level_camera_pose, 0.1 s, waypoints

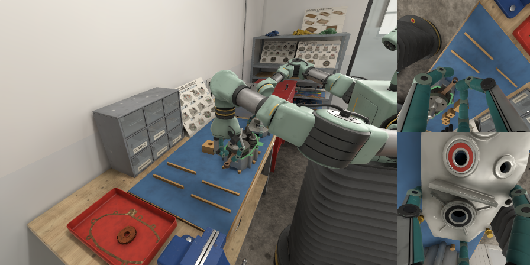R 339 528 998, 0 100 0, 70 0 -72, 142, tips 0 -83 146, 79 46 141, -68 39 147. L 67 378 525, 0 100 0, -77 0 -64, 29, tips 0 -7 130, 26 -15 147, -26 -15 146. Base. Camera 567, -3 47 88, 100 6 0
R585632500500600500570500428142t500500500i500500500m500500500 L517595381500600500423500436029t500500500i500500500m500500500 B500500500

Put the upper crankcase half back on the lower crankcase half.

R585632499500600500570500429142t500498499i494496502m505497501 L517595381500600500423500437029i499501500m501501500
